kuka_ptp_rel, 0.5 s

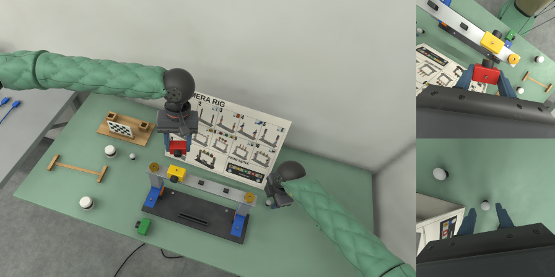R joints 94 68 -118 104 -96 66 -82, 697 -503 53, 1 0 -100, -88 -48 -1, 44. L joints 88 16 -87 98 104 -90 -80, 665 -157 284, -25 -8 -97, -31 95 0, 49. Torso joints 726. Base. Camera 270 -313 978, 55 10 -83, 28 -96 8

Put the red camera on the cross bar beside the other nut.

R: PTP_REL {A1 -0.08, A2 -0.06, A3 -0.03, A4 -0.02, A5 -0.07, A6 -0.08, A7 0.07}
L: PTP_REL {A1 0.32, A2 -11.80, A3 0.26, A4 -5.65, A5 -0.19, A6 -1.99, A7 -5.48}
L: GRIP(38.4)
SET_torso({t1 1.3})
SET_base({forward 0.1, left 0.1, turn_left 0.05})
